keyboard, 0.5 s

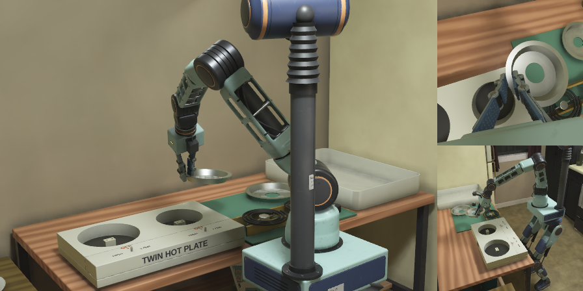R -116 557 1892, -4 88 47, 86 -21 47, 13. Base. Camera 741, -1 24 97, 100 3 0

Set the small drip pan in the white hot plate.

> a59 f5 s89 x13
